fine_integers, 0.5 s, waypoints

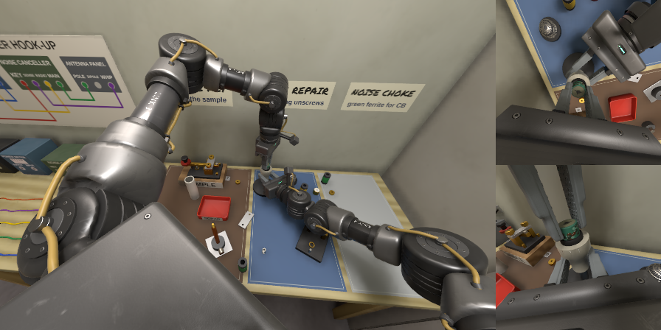R 542 310 83, 39 89 -26, 92 -40 0, 33. L 540 307 147, 0 0 -100, -99 -14 0, 24. Base. Head 39 44. Camera 115 53 614, 56 46 -69, 63 -77 0
54158,30962,8288,-17339,-11292,-13295,3303,54029,30720,14709,23692,-20622,-14,2375,0,0,0,6871,7655

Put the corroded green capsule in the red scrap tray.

54159,30937,8269,-17381,-11298,-13286,0,53975,30703,17589,23691,-20629,-21,23,-24,0,3,6864,7654
